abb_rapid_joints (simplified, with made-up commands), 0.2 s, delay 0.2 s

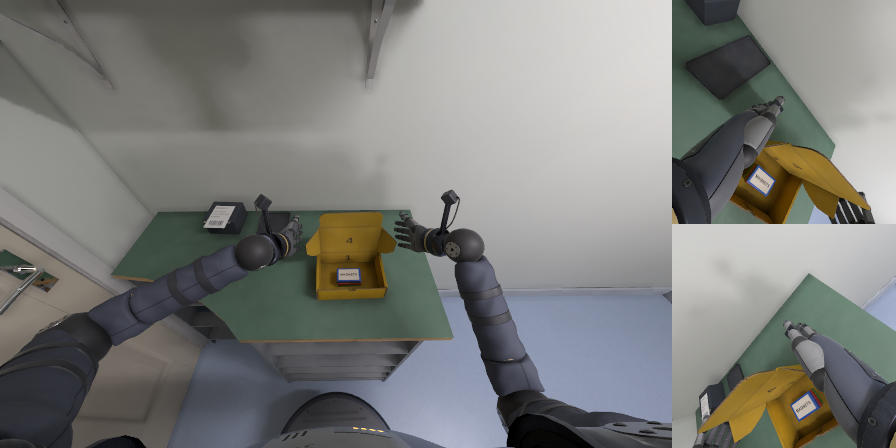R joints 8 21 -5 117 39 -70 96, 546 -153 1043, 35 88 -31, 66 -47 -59, 30, tips 55 103 75, 27 143 97, 4 153 102, -18 145 98, -40 123 85. L joints 42 40 -63 116 23 -55 151, 547 27 1043, 35 -88 -31, -66 -47 59, 28, tips 56 -104 75, 27 -141 100, 4 -153 102, -17 -145 97, -40 -123 85. Torso joints 811. Base. Head -2 47. Camera 130 -3 1522, 68 -3 -73, -4 -100 0
T_ROB_R: MoveAbsJ [8.0,20.8,-4.5,117.1,39.1,-70.1,95.6], v10, fine, tool0;
T_ROB_R: g_MoveTo 29.6;
T_ROB_R: Set_thumb [55.1,103.4,75.1];
T_ROB_R: Set_index [26.7,143.0,97.2];
T_ROB_R: Set_middle [4.0,153.1,102.4];
T_ROB_R: Set_ring [-17.5,145.2,97.6];
T_ROB_R: Set_little [-39.9,122.6,85.2];
T_ROB_L: MoveAbsJ [41.8,39.6,-62.6,116.1,23.4,-55.1,151.3], v10, fine, tool0;
T_ROB_L: g_MoveTo 28.4;
T_ROB_L: Set_thumb [55.6,-103.5,74.6];
T_ROB_L: Set_index [26.7,-140.8,100.4];
T_ROB_L: Set_middle [4.3,-153.0,102.2];
T_ROB_L: Set_ring [-17.4,-145.0,97.2];
T_ROB_L: Set_little [-39.7,-123.2,84.6];
Set_torso [811.1];
Set_base [0.0,0.0,0.0];
Set_head [-2.3,47.1];

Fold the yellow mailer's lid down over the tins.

T_ROB_R: MoveAbsJ [8.0,16.2,-9.6,119.9,30.1,-72.0,100.2], v150, fine, tool0;
T_ROB_R: g_MoveTo 28.8;
T_ROB_R: Set_thumb [55.1,104.4,74.1];
T_ROB_R: Set_index [26.7,143.1,97.2];
T_ROB_R: Set_middle [3.9,153.2,102.2];
T_ROB_R: Set_ring [-17.3,144.7,98.2];
T_ROB_R: Set_little [-40.2,122.8,84.9];
T_ROB_L: MoveAbsJ [40.6,32.0,-62.6,115.4,18.5,-61.7,152.5], v200, fine, tool0;
T_ROB_L: g_MoveTo 28.5;
T_ROB_L: Set_index [26.6,-143.8,96.4];
T_ROB_L: Set_middle [4.3,-153.5,102.5];
T_ROB_L: Set_ring [-17.3,-145.0,97.2];
T_ROB_L: Set_little [-39.6,-123.2,84.7];
